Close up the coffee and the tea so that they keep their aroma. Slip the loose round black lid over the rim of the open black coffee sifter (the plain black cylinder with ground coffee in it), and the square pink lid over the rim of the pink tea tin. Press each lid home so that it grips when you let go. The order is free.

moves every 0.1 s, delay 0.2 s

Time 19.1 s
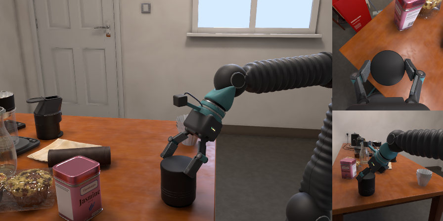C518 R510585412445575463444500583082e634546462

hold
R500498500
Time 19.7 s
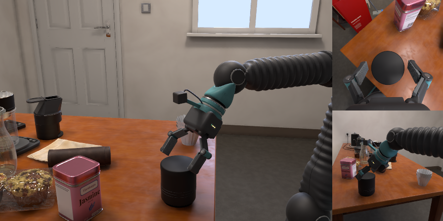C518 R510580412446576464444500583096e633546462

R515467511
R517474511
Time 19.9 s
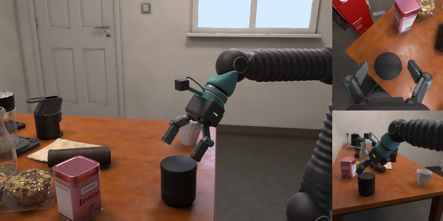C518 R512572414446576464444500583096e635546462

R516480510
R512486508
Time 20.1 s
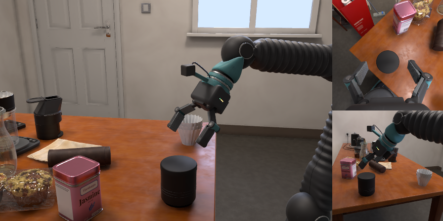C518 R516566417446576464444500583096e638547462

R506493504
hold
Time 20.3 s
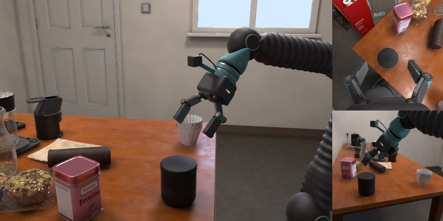C518 R519563418445576464444500583096e640548462

hold
R500500500
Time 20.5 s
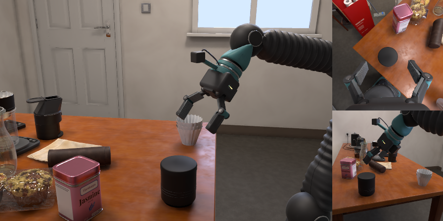C518 R519562419446576464444500583096e640548462

hold
hold
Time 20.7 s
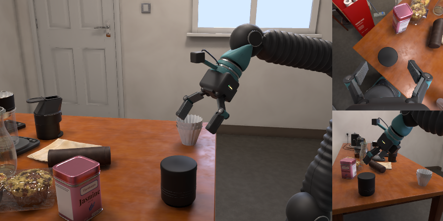C518 R519562419446576464444500583096e640548462

hold
hold
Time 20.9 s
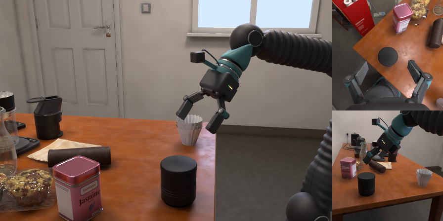C518 R519562419446576464444500583096e640548462

hold
hold
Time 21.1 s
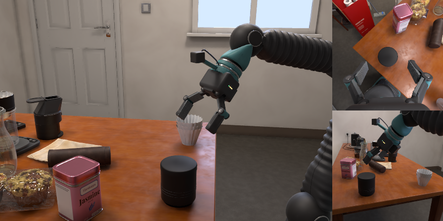C518 R519562419446576464444500583096e640548462

done
